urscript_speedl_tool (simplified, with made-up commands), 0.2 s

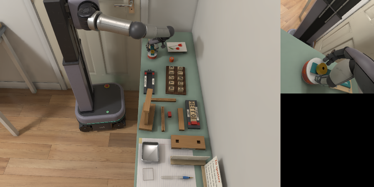R 82 1022 1173, 0 100 0, -92 0 40, 37, tips 12 14 104, 20 64 105, 5 64 105, -8 34 55. Base. Camera 1075, 0 79 62, 100 0 0

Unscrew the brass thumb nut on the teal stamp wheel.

speedl(in_tool([-0.001, 0.002, -0.003, 0.00, 0.01, 2.10]), a=5)
rq_move(138)
set_thumb([0.000, 0.000, 0.000])
set_index([0.000, 0.000, 0.000])
set_middle([0.000, 0.000, 0.000])
set_ring([0.000, 0.000, 0.000])
set_base([0.000, 0.000, 0.00])
